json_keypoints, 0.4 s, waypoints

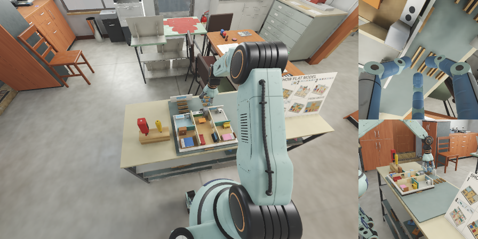R 590 -97 121, 7 -2 -100, 100 2 7, 26, tips 0 -21 146, 18 11 146, -18 10 146. Base. Camera 38 198 774, 55 -9 -83, -17 -99 0
{"arm": {"points": [581.8, -94.4, 240.2, 567.0, -97.1, 119.0, 613.0, -96.3, 122.1], "thumb": [0.0, -21.3, 146.2], "index": [18.4, 10.7, 146.5], "middle": [-18.0, 10.0, 146.2]}, "base": [0.0, 0.0, 0.000]}

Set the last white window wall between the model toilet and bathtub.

{"arm": {"points": [676.8, 21.1, 243.2, 665.1, 21.7, 121.5, 711.4, 22.4, 126.0], "thumb": [0.0, -22.1, 146.2], "index": [19.3, 10.9, 146.7], "middle": [-18.2, 10.0, 146.2]}}
